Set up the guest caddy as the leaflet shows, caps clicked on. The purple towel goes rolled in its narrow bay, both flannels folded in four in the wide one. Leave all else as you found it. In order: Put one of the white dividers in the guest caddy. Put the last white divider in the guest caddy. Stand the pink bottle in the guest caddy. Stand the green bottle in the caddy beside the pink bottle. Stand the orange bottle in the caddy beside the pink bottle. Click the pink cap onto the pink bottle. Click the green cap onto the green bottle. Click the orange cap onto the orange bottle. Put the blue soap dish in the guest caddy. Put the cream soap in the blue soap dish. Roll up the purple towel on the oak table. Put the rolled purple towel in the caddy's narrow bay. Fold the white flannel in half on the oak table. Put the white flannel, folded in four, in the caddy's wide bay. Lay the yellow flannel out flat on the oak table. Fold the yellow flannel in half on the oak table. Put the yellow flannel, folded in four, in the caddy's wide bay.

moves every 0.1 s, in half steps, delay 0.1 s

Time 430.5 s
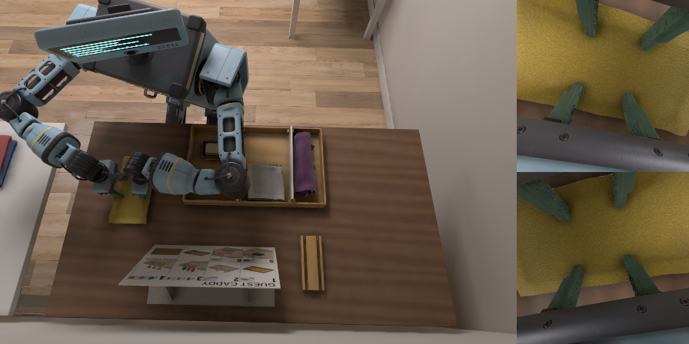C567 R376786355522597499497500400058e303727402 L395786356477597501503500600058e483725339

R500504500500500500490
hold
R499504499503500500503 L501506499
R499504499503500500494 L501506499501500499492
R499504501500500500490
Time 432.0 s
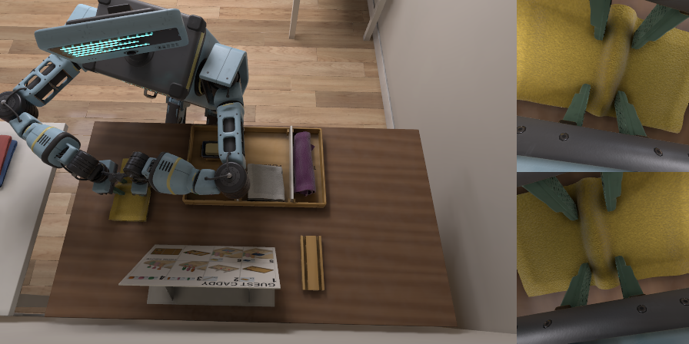C567 R376786355522597499497500400036e303727402 L395786357477597501503500600036e483725339

hold
R499504501
hold
hold
R500504500503500500492 L503506500501500499493
hold
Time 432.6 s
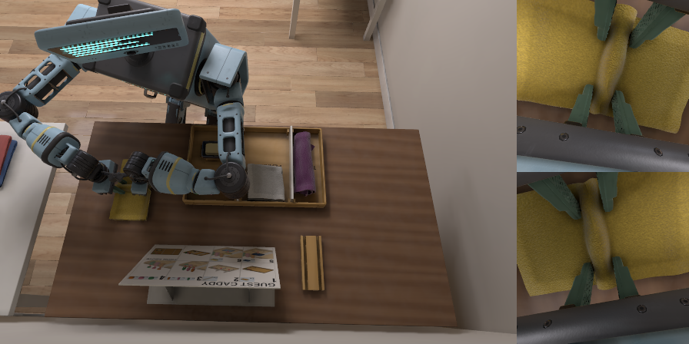C567 R376786355522597499497499400023e303727402 L395786356477597500503500600023e483725339

L501506499
hold
R499504501500500500493 L501506499500500500491
hold
hold
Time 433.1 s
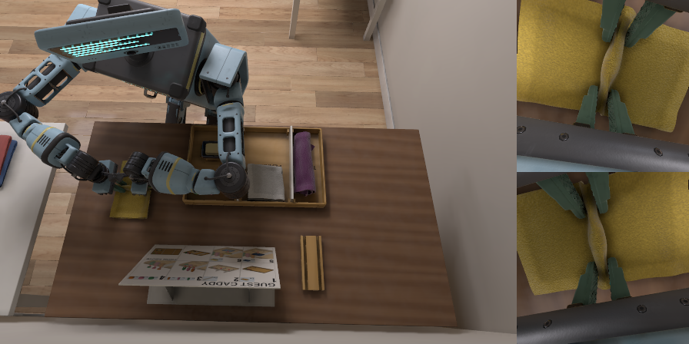C567 R376785355523597499497500400016e303727402 L395786356477597501503500600015e483725339

hold
R499506499501500501492 L503506500500500500492
R499506499501500501492 L501506499500500500492
R499506501501500501494 L501508499500500497495
R499506501500500500494 L503508500500498497495
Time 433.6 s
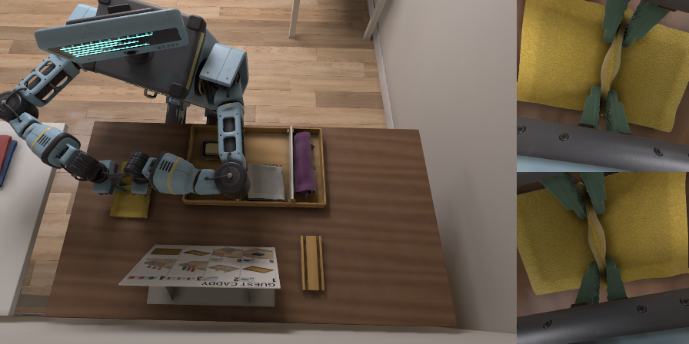C567 R376785355523597499497500400010e303727402 L395786356477597501503500600010e483725339

R499506501500500500495 L503506500501498499495
R497506503501500501495
R497506503501500501495
hold
hold
R497500500 L503502500
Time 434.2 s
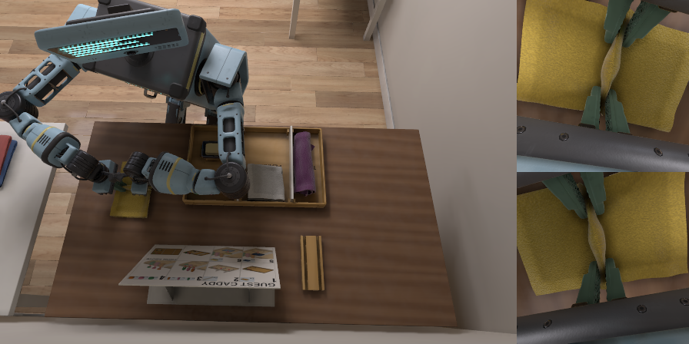C567 R376785355523597499497499400010e303727402 L395786357477597501503500600009e483725339

R499492501 L503494500
R499480501 L503482500
R499468501 L503470500
R497462503 L501462501
R496460502 L501460501e501472499
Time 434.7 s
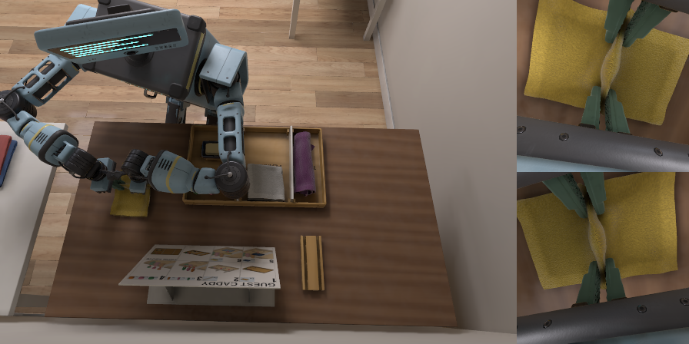C567 R376780355523597499497500400010e303725402 L395781357477597501503500600009e483723339

R497460500 L501460501
R499460501e503472497 L501462501
R499460504501500501500 L501462501
R499460504 L503460505
R501454508503500500500 L502454510503500500500
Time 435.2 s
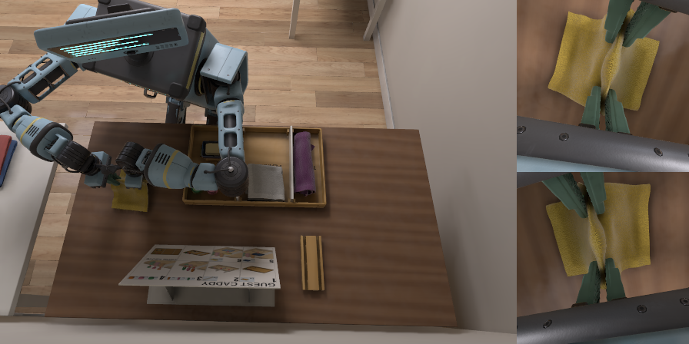C567 R376770356523597499497500400010e302719402 L396770357478597501503500600009e483716339

R501448514 L504448514
R502446515504500501500 L505446515503500500500
R504446517 L505448518504500498500
R504448520504500501500e501466501 L507448519504500498500
R504448522504502501500 L506448521506502500500e503466503
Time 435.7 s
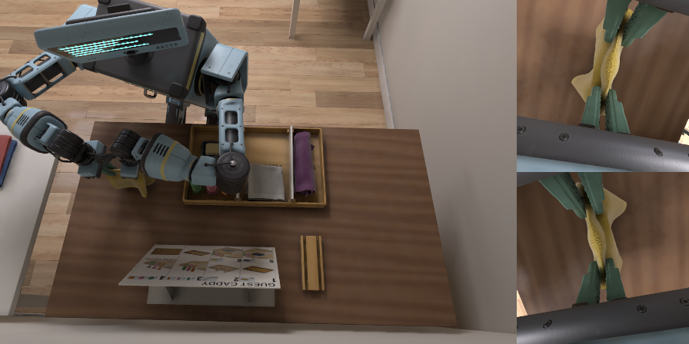C567 R378754360523597502497503400010e302710402 L397755362478597503503497600009e483709339

R506450527506504500500 L509450524506504500500e502468504
R506452532506508500500 L509452526506508500500
R508460539507514501500 L509460532506514500500
R511468547508520499500 L512468535507520498500
R513470552507522498500 L514470536507522498500
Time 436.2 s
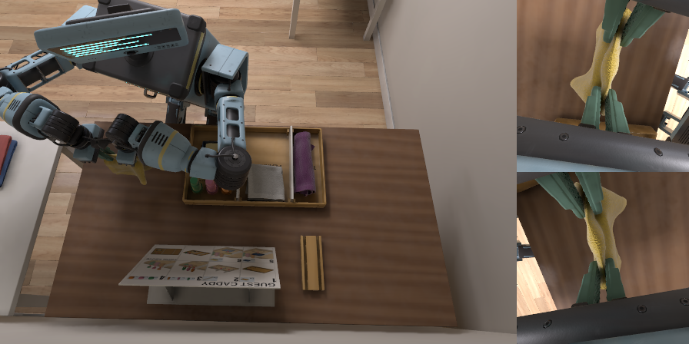C567 R380743369523597504489507401010e302705403 L399744369478597509511493599009e484703340

R513474554507524498500 L514474539507524498500
R513476554508524499500 L514476539507524498500
R510478549507522501500 L513478533507522498500
R508482536506516500500e498476511 L510484522504516498500
R506490524506510500500 L507490514503510497500e497494500
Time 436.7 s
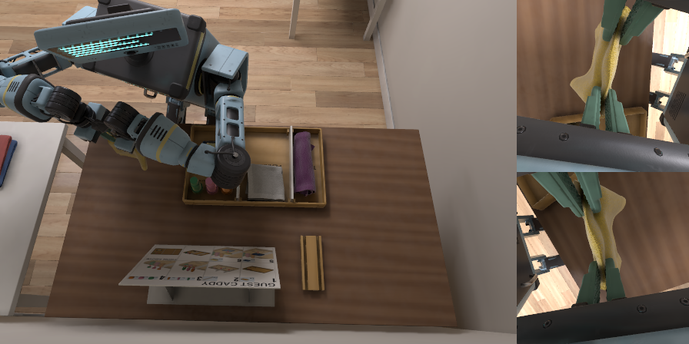C567 R384736383526597504468513406010e299698408 L402737379482596519532487594009e482702340

R501496511 L505494507e499492501
R499498504 Le499494501
L501502499
R497500500
hold
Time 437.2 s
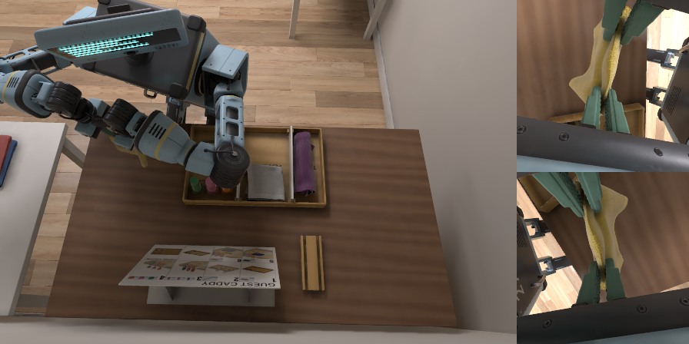C567 R384735385526596505467514407010e299697408 L403736380483596521534486593009e482700341

hold
hold
hold
hold
hold
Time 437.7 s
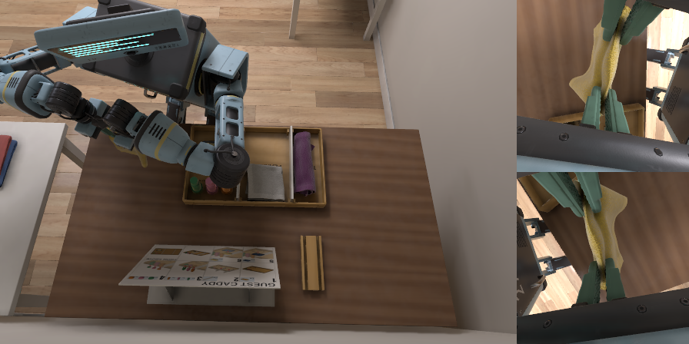C567 R384735384526596505467514407010e299697408 L403736380483596521534486593009e482701340

hold
hold
hold
hold
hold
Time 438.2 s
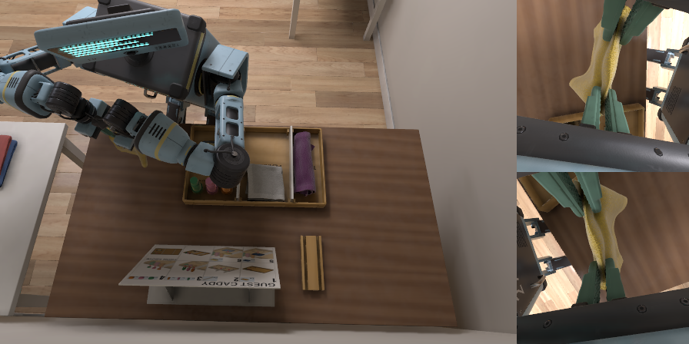C567 R384735384526596505467514407010e299697408 L403736380483596521534486593009e482701340

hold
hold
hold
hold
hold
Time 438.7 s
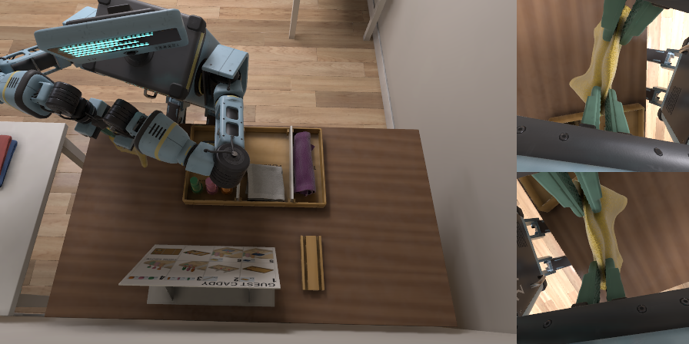C567 R384735384526596505467514407010e299697408 L403736380483596521534486593009e482701340

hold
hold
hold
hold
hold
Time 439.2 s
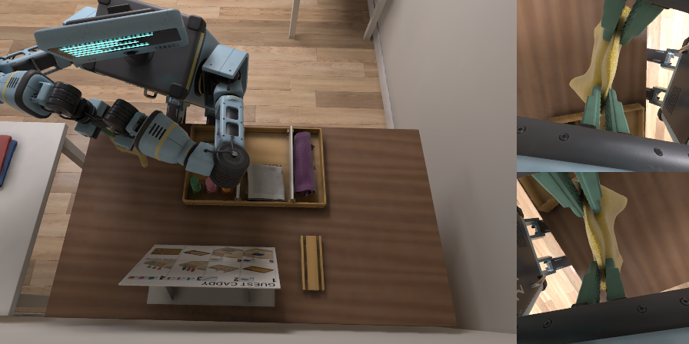C567 R384735384526596505467514407010e299697408 L403736380483596521534486593009e482701340

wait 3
B499501500
B498503502
B496507504
B493511506
B490515508
B488518510
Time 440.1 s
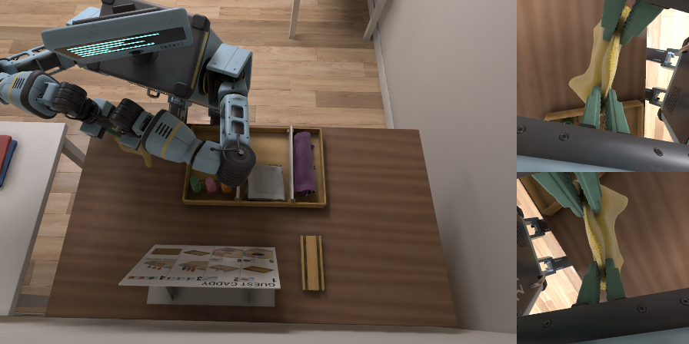C567 R391735385526596506469514406010e305697407 L409736381483596520532486594009e489701343

B486521511
B484524513
B483527515
L504500498500500500500 B481529516
B479531517
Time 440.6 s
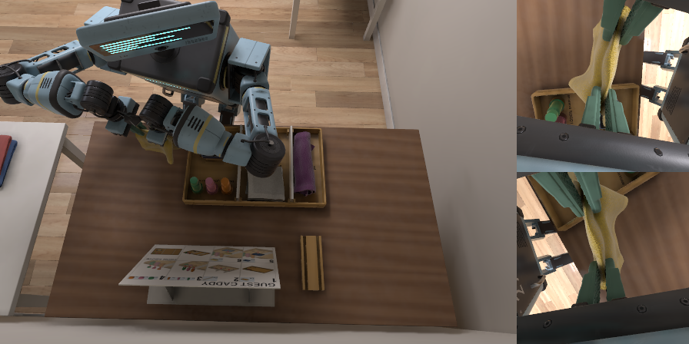C567 R411735387526596507473514405010e324697405 L430736384482596519527486595009e511701350

B477533518
B477535519
B476536520
B475536520
B475537520
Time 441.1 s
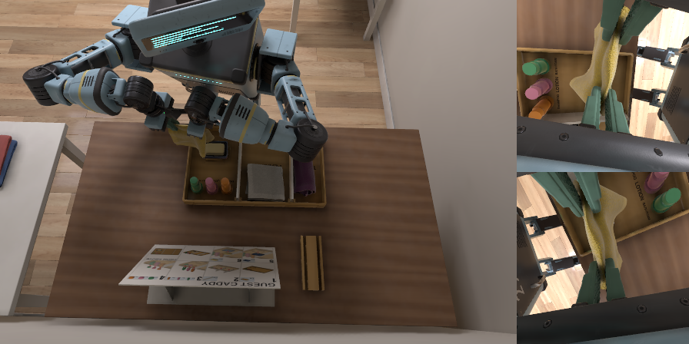C567 R436735392525596509479514403010e346697404 L455736390480596518521486597009e535701361

B475537520
B475537521
B476536520
B477535520
B477534519
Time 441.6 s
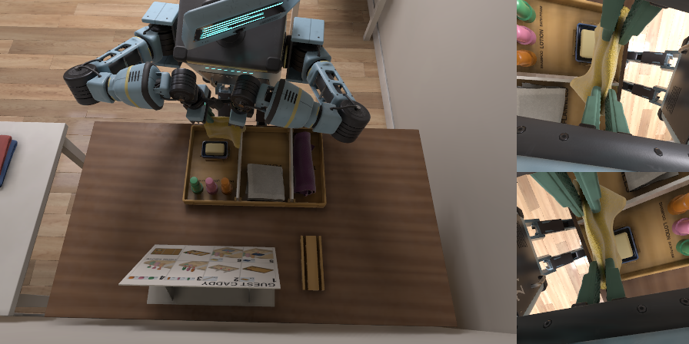C567 R465735400524596511487514402010e374697405 L484736400479596517514486598009e567701376

B478532518
B480530516
B482528515
R496500499500500500500 B484525514
B486522512
